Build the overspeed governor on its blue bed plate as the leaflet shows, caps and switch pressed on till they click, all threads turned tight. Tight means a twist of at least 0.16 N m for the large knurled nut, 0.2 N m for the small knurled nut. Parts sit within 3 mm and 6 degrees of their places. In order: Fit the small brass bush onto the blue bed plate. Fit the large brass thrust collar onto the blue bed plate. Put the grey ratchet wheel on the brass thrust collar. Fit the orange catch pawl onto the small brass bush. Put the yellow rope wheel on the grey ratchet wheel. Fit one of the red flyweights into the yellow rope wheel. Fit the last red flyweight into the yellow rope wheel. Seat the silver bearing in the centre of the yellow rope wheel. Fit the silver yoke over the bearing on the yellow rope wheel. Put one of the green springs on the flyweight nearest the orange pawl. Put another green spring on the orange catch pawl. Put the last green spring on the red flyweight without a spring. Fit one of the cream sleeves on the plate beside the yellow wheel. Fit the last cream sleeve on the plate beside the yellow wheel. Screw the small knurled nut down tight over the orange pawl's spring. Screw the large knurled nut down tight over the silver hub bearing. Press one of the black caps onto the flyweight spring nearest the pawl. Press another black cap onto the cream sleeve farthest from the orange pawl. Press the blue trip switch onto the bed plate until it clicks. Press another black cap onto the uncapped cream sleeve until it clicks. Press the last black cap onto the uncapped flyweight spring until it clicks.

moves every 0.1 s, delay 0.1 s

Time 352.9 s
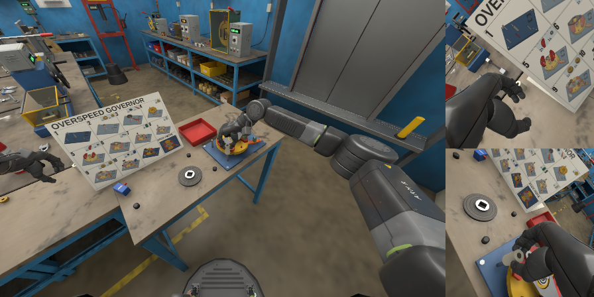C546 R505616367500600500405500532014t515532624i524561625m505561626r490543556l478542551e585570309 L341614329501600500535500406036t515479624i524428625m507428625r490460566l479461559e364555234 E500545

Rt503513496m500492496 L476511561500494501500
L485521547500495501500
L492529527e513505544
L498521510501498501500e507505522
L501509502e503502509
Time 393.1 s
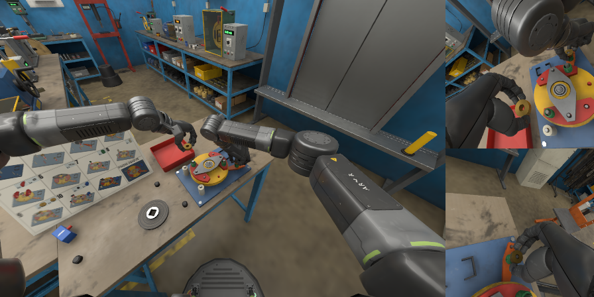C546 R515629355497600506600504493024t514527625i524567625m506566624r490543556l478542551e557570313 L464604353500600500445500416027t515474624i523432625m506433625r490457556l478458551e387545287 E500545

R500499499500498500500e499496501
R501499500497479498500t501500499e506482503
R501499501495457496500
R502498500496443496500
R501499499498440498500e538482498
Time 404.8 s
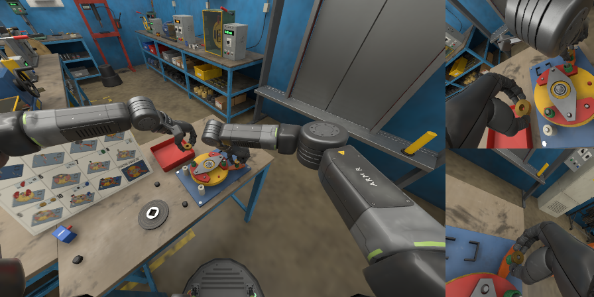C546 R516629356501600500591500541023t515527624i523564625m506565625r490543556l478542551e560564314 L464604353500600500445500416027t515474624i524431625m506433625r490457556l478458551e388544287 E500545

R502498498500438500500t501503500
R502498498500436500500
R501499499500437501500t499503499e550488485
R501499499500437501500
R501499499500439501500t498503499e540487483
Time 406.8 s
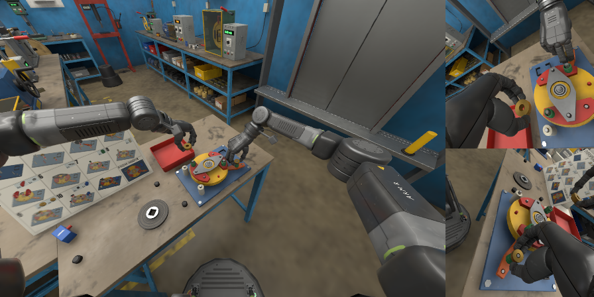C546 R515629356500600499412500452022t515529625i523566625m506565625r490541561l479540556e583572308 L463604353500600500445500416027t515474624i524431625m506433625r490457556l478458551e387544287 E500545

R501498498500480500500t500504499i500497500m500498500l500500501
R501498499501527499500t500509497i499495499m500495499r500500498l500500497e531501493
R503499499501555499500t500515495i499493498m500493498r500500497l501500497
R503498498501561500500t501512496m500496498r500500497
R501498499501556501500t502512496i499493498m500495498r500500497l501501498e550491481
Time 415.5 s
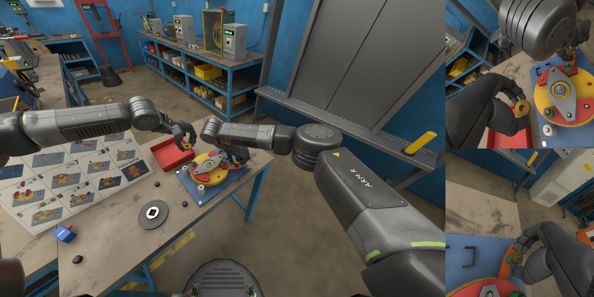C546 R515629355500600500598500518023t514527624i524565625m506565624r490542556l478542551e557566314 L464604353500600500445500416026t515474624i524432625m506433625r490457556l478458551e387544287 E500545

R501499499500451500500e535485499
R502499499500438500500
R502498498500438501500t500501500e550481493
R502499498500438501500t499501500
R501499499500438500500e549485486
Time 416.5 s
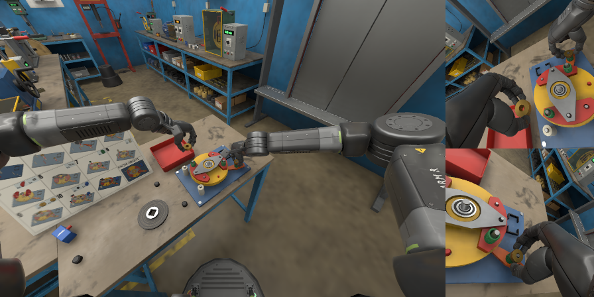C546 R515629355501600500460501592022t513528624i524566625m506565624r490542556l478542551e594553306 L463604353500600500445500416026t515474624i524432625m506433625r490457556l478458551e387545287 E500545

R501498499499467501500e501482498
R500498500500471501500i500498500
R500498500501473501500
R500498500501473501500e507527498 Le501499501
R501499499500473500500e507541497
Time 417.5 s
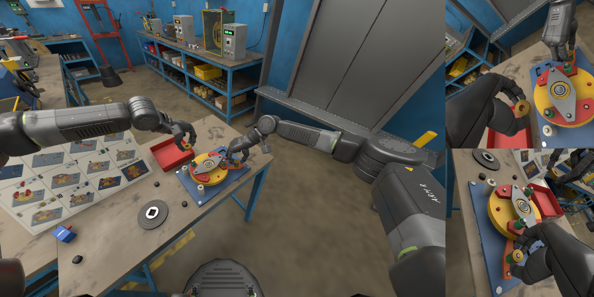C546 R515629356501600500400501500024t514527624i524566625m506565625r490542556l478542551e593570305 L463604353500600500445500416026t515474624i524432625m506433625r490457556l478458551e387544287 E500545

R500499498500437500500t501504501m501501501
R500498498500442500500m501501501
R500498499500481499500t500504500l500500502
R501498499500527499500t500503499i500499500m500499500e530500493
R503499499500555499500t500510497i499496499m499496498r500500498l500500499
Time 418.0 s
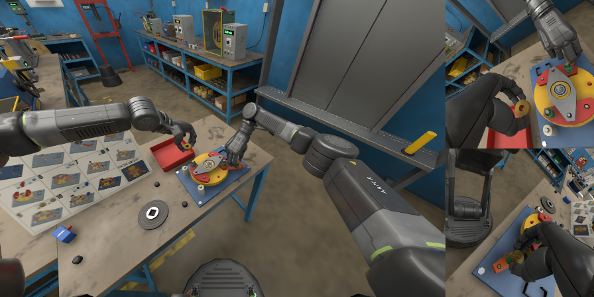C546 R515630355500600500433499426024t516528625i524567625m507567626r490540566l479539559e569572311 L464604353500600500445500416026t515474624i524432625m506433625r490457556l478458551e388544287 E500545

R503498497500562500500t501514496i499493499m499494498r500500497l501500497
R501498498501556500500t501513496m500494498e551490481
R499497499501547501500t503512496i499493498m500494498r500500497l501501497e537472488
R499498499501542500500t503512496m500493497r500500497e524461494
R500498499501538500500l500500498
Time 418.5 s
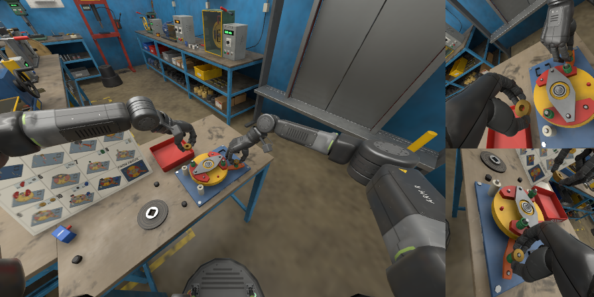C546 R515630355501600499400501508018t514532624i524565625m506565625r490540563l479539556e594568304 L463604353500600500445500416026t515474624i524432625m506433625r490457556l478458551e386544287 E500545

R500498499501534500500m500494498r500500497l500500498e506471499
R500498499501532501500e501473501
R500498499500531501500i499494499r500500497l500501498
R500498499500532501500
R500498499500535500500
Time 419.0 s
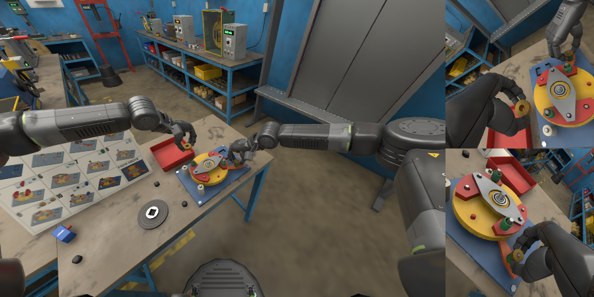C546 R515629355500600500422501563018t515531624i524565625m506564625r491540559l479540553e598553304 L463604353500600500445500416026t515474624i524432625m506433625r490457556l478458551e387544287 E500545

R500498499500537500500r499501499l500501499
R500498500500541500500e485509508
R500498500500550500500
R500498500501558499500r500501499l500501499e463509517
R500498500501563499500
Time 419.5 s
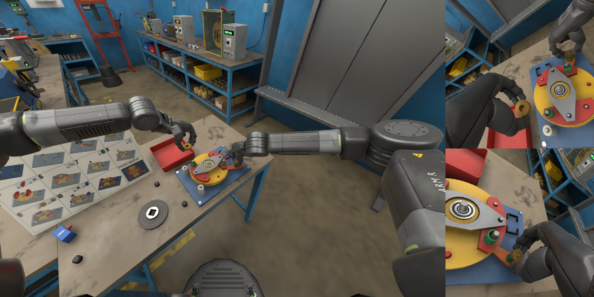C546 R515630355500600499480501598018t515531624i524565625m506564625r490541557l478541552e592558307 L463604353500600500445500416026t515474624i524432625m506433625r490457556l478458551e387544287 E500545

R501498501500563499500e447512517
R501498501500563499500t502514496m500496498r500502499
R502498500500563499500t501509498i499497499m500498499r500501500
R502499499500564499500t501502500i500501500m500499500r500499500e449513505
R502498499500554499500t501500500m500501500e457503503
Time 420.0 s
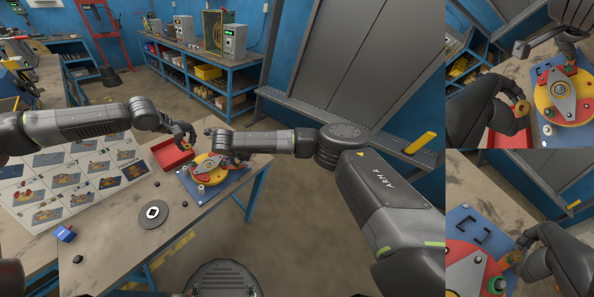C546 R515630356500600500578500563019t514530624i524563625m506564625r490543556l478542551e569565313 L463604354500600500445500416026t515474624i524432625m506433625r490457556l478458551e387544287 E500545

R502498499500532499500t501499500i500502500m500502500
Ri500502500
hold
Rt502501499
R501499499499498501500t502502499
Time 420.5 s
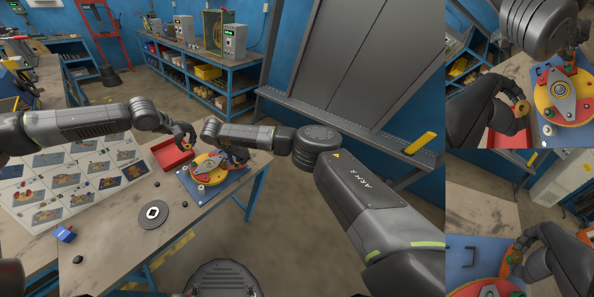C546 R516630355501600500598499518024t514527624i524566625m506566625r490541556l478542551e558567314 L464604353500600500445500416026t515474624i524432625m506433625r490457556l478458551e387544287 E500545

R501499499500481501500
R501499500500458500500e529486500
R502499499500442500500t501502500
R502499498500437500500e548481494
R502499498500437501500t499503500
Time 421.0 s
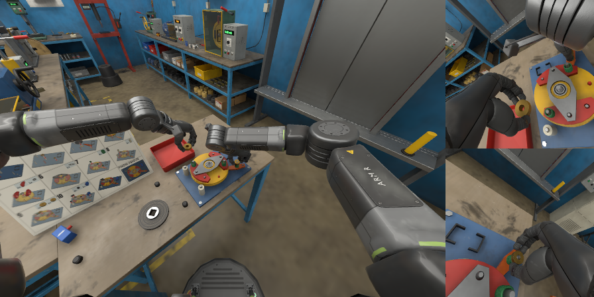C546 R516630356500600500579500561024t516527624i524566625m506566625r490541556l478542551e568562314 L464604353500600500445500416026t515474624i524432625m506433625r490457556l478458551e388544287 E500545

R501499499500437501500e549483487
R501499499499437500500
R501499499500437500500t498503499e544486482
R501497499500446501500
R501498499500455502500e518485490 Le499500500
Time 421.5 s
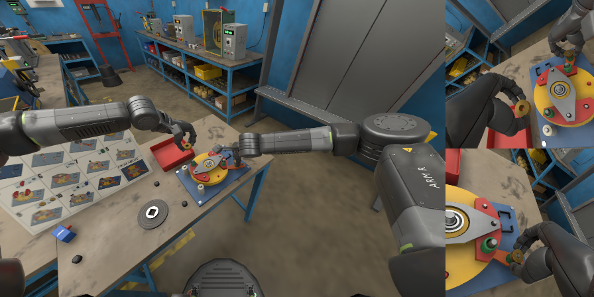C546 R515629355501600499481501598022t515528624i524566625m506566625r490541556l478542551e591554308 L463603353500600500445500416026t515474624i524432625m506433625r490457556l478458551e387544287 E500545

R500498499500461501500i500499500
R500498500500465501500t500499500
R500500500500470501500
R500498500500472501500m500499500
R500498500500473501500e505522498
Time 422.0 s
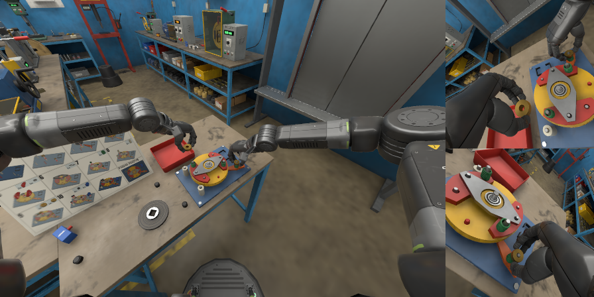C546 R515631355501600499424501565022t514529624i524567625m506566625r490541556l478542551e596549305 L463605353500600500445500416026t515474624i524432625m506433625r490457556l478458551e387546287 E500545

R500498499500473501500e505536498
R501500499500469500500e502546497
R501498500501463500500e492547500
R500500499500458500500e480547503
R500500498500451500500
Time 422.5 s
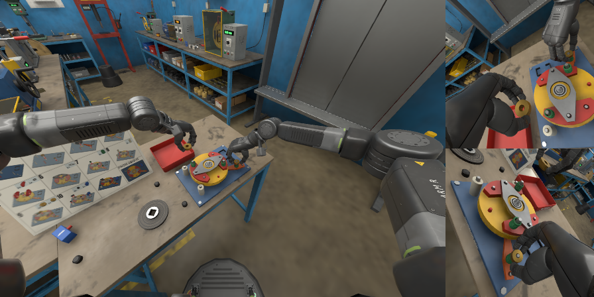C546 R515629356501600500401501511022t515528624i524566625m506566625r490541556l478542551e594569305 L463604353500600500445500416026t515474624i524432625m506433625r490457556l478458551e387545287 E500545

R500500498500443500500t501499501i500499500r500499505l501498504
R500499499500438500500t500498501i500495500r500499510l501497509
R500499498500439500500t501500500i500499500
R500498498500471500500t501507498i499497499m500496499r500500503l500499503
R501498499500519499500t501513497i499495498m500494498r500500497l500500498e521502494
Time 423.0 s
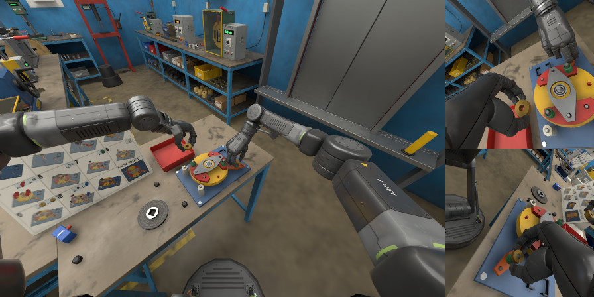C546 R515630355499600500429499430023t515527624i524565626m506566625r490540565l479539558e571572311 L463604353500600500445500416026t515474624i524432625m506433625r490457556l478458551e387545287 E500545

R504499499501552498500t501515496i499494498m500494498r500500497
R504498498501561499500r500500497l501501497e564502478
R502498498501557500500i499493498m500495498r500500497e552492481
R500497498500549501500t504511497m499493498l501501498e538477487
R500498499500542501500t505511497r500500497l500500498e527463492
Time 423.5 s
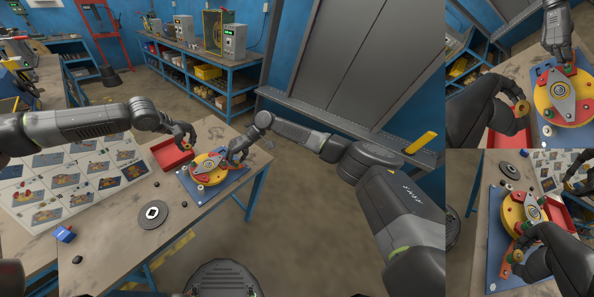C546 R515630355501600500401501490019t513531623i524564625m506564625r490540561l479540555e590572305 L463604353500600500445500416026t515474624i524432625m506433625r490457556l478458551e386545287 E500545

R501498499501539500500
R501498498501535500500m500495498r500501497l500500498e509469498
R501498498501532500500e501471501
R501498498500530500500
R500498497500532500500r499501499l500501499
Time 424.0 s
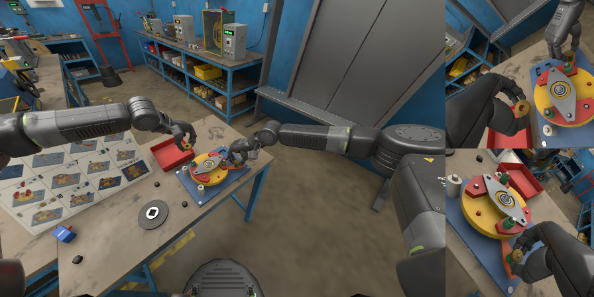C546 R515630356501600499415501553018t515530624i524564625m506562624r490541557l479540552e598557303 L463604353500600500445500416026t515474624i524432625m506433625r490457556l478458551e387545287 E500545

R500499497501534500500
R500498498501536500500
R500498498501539500500i499492498r500502499l500501499e487510507
R500498499501548500500
R499498499501557499500e464510517
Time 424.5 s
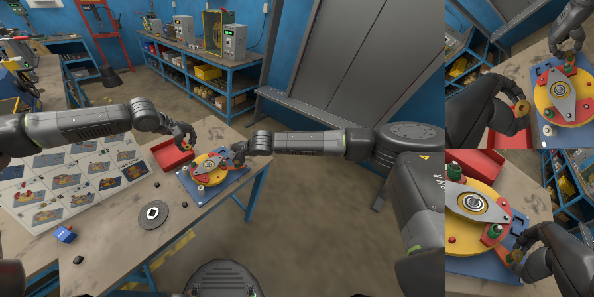C546 R515631355500600499460501592018t515530624i524565625m506562624r490542556l478541551e596558305 L463605353500600500445500416026t515474624i524432625m506433625r490457556l478458551e387545287 E500545

R499498499501562499500
R499498500501563499500e447511518
R500498500501564499500
R500498500501564499500t502509498i499495499m500498499e446515510
R500498500500563499500t501503500i500499500m500499500e449510506
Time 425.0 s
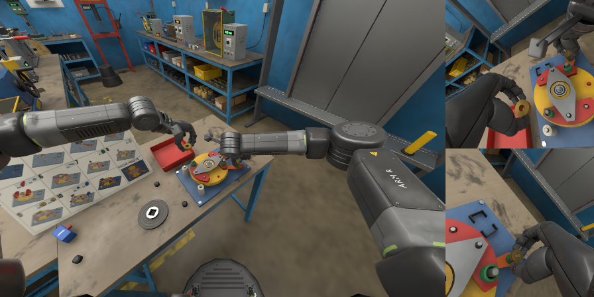C546 R515630355499600499559501581018t515529624i524563625m506561624r490543556l478542551e575563312 L463604353500600500445500416026t515474624i524432625m506433625r490457556l478458551e387545287 E500545

R501498500500558499500t501500500i500501500m500501500e453504504
R501497500501537499500t501500500i500502500m500502500
Ri500502500
Rt501500500
hold
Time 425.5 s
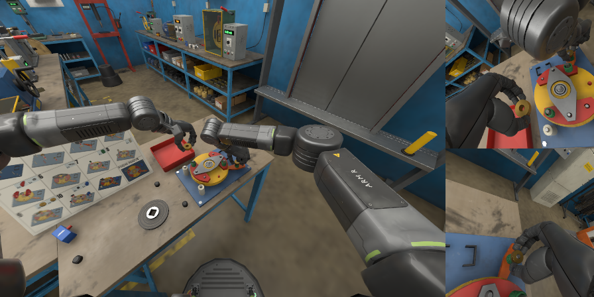C546 R516630355500600500598500518022t515527624i524565625m506564624r490543556l478542551e558566314 L464604353500600500445500416026t515474624i524432625m506433625r490457556l478458551e388545287 E500545

Rt501501499
hold
R501499499500495500500
R501499500500474500500
R501499500500452500500e534485499
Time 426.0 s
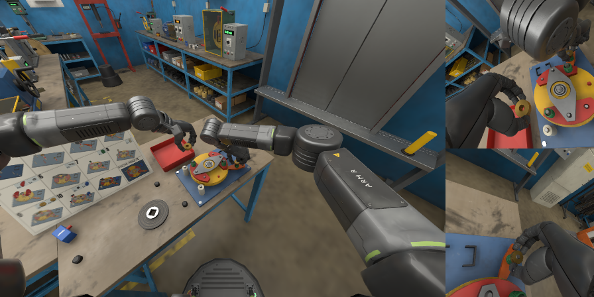C546 R515630355500600500598500520022t516527624i524566625m506564624r490543556l478542551e558566314 L464604353500600500445500416026t515474624i524432625m506433625r490457556l478458551e387545287 E500545

R502499499500439500500
R502499498500437500500t499502500e549481493
R502499498500437501500
R501498499500437501500e551485485
R501499499500438501500
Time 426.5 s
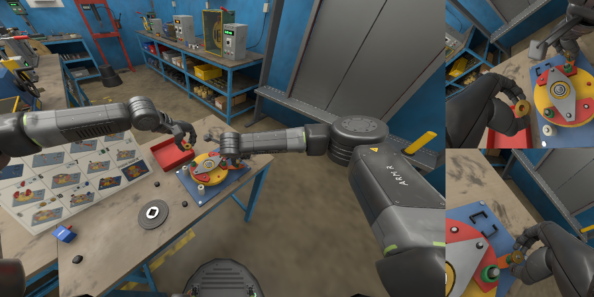C546 R515630356500600500539500592023t516527624i524566625m506564624r490543556l478542551e579558312 L464604353500600500445500416026t515474624i524432625m506433625r490457556l478458551e387545287 E500545

R501499499500439500500t499502500e540486483
R501499499500448501500t499502499 Le500498500
R500498499500458501500e514482493 Le502497501
R500497499500463501500t499500500
R500499499500466501500t500499501
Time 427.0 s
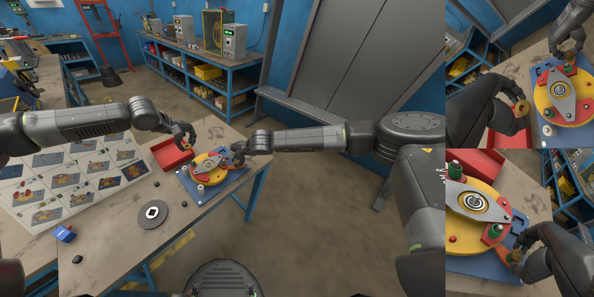C546 R515630355501600500447501585021t515529623i524567625m506564624r490543556l478542551e595551305 L463604354500600500445500416026t515474624i524432625m506433625r490457556l478458551e387544287 E500545

R500498500500470501500
R500498500500473501500m500498500
R500499499500473500500e505526498
R500499498500473500500e507540496
R501500498500467500500m500499499e499550498
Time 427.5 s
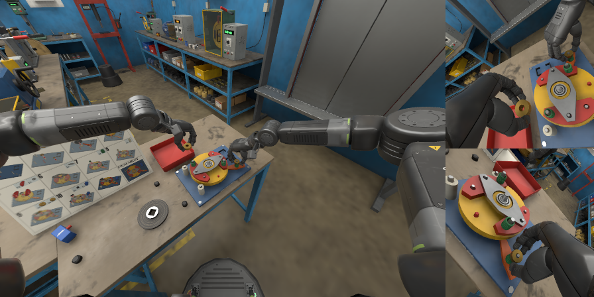C546 R515630356501600500410501543022t515528624i524566625m506564625r490543556l478542551e597557304 L463605353500600500445500416026t515474624i524432625m506433625r490457556l478458551e387544287 E500545

R501501499500461500500t500501499e488550501
R501499499500456501500e475543506
R500499498500449500500 Lt500487497m501505498
R501499498500441500500t500501501i499500500m501502501r500497510l501497509
R500499498500437500500t500502501m501502501
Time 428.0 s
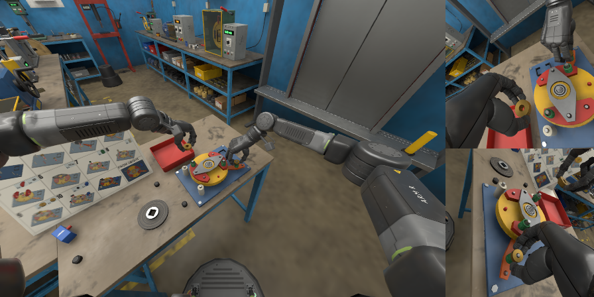C546 R515630356500600500402500481022t515528623i524566625m506564624r490543556l478542551e589573306 L463604353500600500445500416026t515474624i524432625m506433625r490457556l478458551e387544287 E500545

R500499498500445500500t500503501
R501498498500486499500
R502498499500530499500t500506498i500497499m500498499e535502491
R504499499501556499500t500512497i500495499m500496499r500500497l500500498
R503499498501561500500t501515495i499493498m499494498l501500497
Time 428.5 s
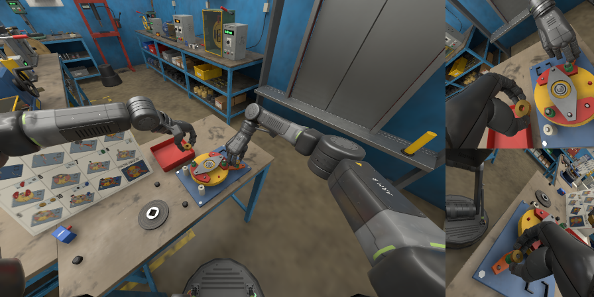C546 R516630355500600500421500439022t515529625i523566625m507565625r490540566l479539560e576573310 L464604353500600500445500416027t514474624i524432625m507433625r490457556l478458551e388544286 E500545

R501498498501555500500t503513496r500500497e549490481
R500498498500547501500i499492498m500493498r500500497l501501497e535472489
R500498499500542500500e524460494
R500498499501538500500t504513496r500500497l500500498 Lt502487497
R500498498501534500500r500501497l500500498e508469498
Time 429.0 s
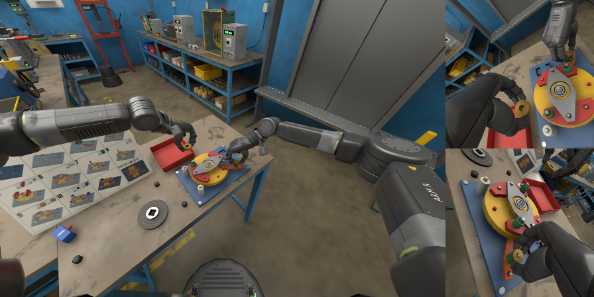C546 R515630356501600499403501524018t514531624i524565625m506564625r490540561l479540555e596565304 L463604353500600500445500416027t514474624i524432625m507433625r490457556l478458551e387544287 E500545

R500498498501531501500e502472500
R500498498500530501500m499495498r500501497l500501498
R500498498500532500500
R500499498500535500500
R500498499501537500500r500501499l500501499
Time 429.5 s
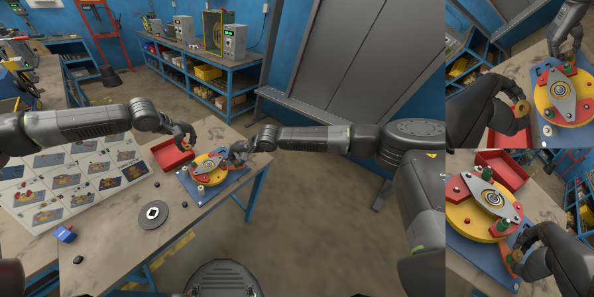C546 R515631355500600499430501572018t515531624i524565625m506564625r490541557l479540552e598555304 L463605353500600500445500416027t515474624i524432625m507433625r490457556l478458551e387545287 E500545

R500498499501542500500e485511508
R500498499500551500500
R499498500500559500500e460510518
R499498500500563499500
R500498500500564499500e446513517
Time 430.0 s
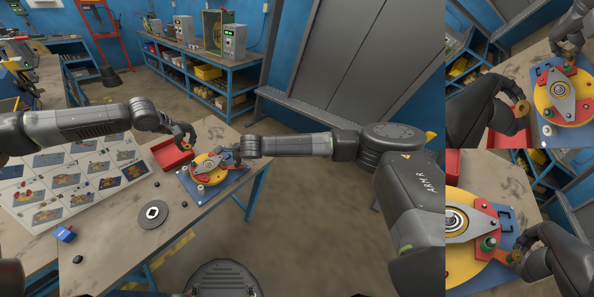C546 R515630355499600499503501600018t514531624i524565625m506563624r490542556l478541551e588560308 L463604353500600500445500416027t515474624i524432625m507433625r490457556l478458551e387544287 E500545

R501498500500564499500
R501498500500564499500t503508498i499497499m500498499e446516509
R501498500499564499500t502501500i500501500m500499500e447508506
R501498499499552499500t503499500i500502500m500501500e457498504
R502498498499530499500t503499500i500503500m500501500
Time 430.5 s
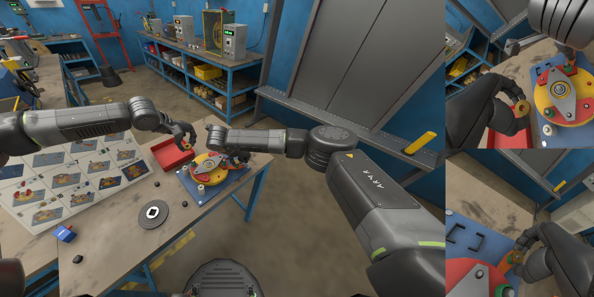C546 R515630356499600500590500543019t511529624i524563625m506563624r490542556l478541551e563566314 L463604354500600500445500416027t515474624i524432625m507433625r490457556l478458551e387544287 E500545

hold
R502499498i500501500
hold
R501499499500498500500t501499500i500501500m500502500
R501499499500485500500 Lt503487497
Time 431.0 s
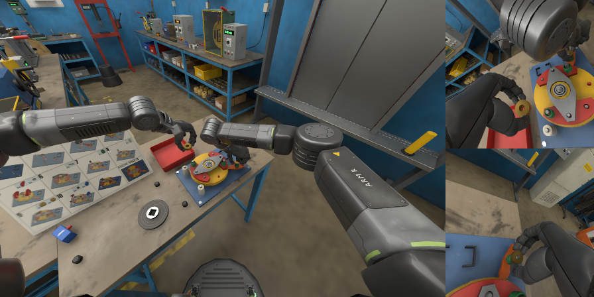C546 R515630355500600500598500518023t513527624i524566625m506564624r490542556l478541551e557565314 L464604353500600500445500416027t515474624i524432625m507433625r490457556l478458551e387544287 E500545

R501498499500468500500e522488500
R501498499500458500500t500499500i500501500m500501500r500499501l500499501
R501498499500455501500m500501500r500499502
R501499498500455501500l501499502e536488495
R501499498500457500500t501502500i500500501m501500501r500499509l501498507
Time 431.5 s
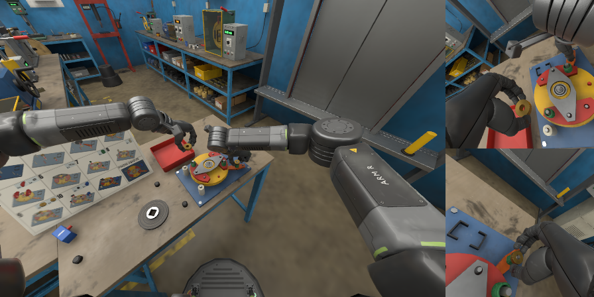C546 R515630356500600500576500565026t514526624i524567625m506567624r490541557l478541552e568561314 L464604353500600500445500416027t516474624i524432625m506433625r490457556l478458551e387544287 E500545

R500499498500471500500t501505500i500497501m501497501 Lt500487497i499508498m500505499
R499499497i500496500
Rt501504500i500494500m500495500
Rt501500500i500498500m500499500
Rt501509498i499495499m499495498r500500499
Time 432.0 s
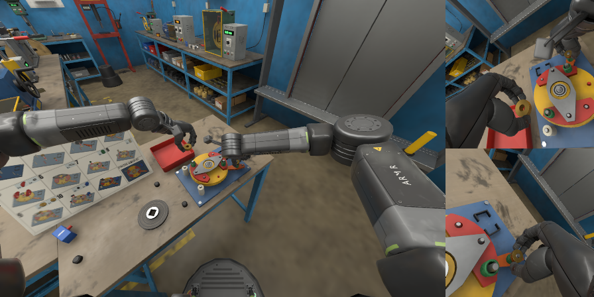C546 R515630355500600500543500590021t515529624i524565626m507565626r490540566l479539559e577558312 L463604353500600500445500416027t516474624i524432625m507433626r490457556l478458551e387544287 E500545

Rt502519493i498490496m499490495r500500497l500501498
Rt503527490i498486495m499486494l501500497
R500499498500501500500r500500497l501500497
R500498499500510500500i497486495m500486494r500500497l501501497e492499502
R500498499500520500500l500500498
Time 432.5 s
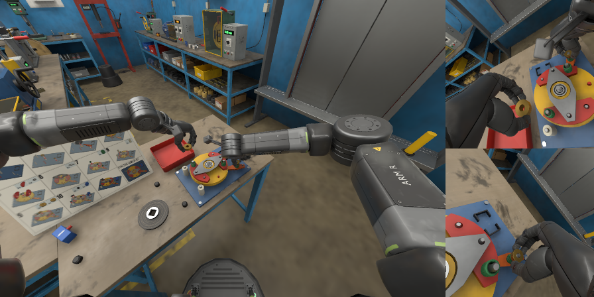C546 R515630355500600500544500590017t514532624i525564625m506564625r491540563l479539556e577558312 L463604353500600500445500416027t516474624i524432625m507433626r490457556l478458551e387544287 E500545

R500499499500526500500t504525490r499500497l500500498
R500499499500527500500r499500497l500500498
R501498499500527500500e476507504
R501498499500527500500t508525490m499484493r500501498l500501498
R501498499500528500500
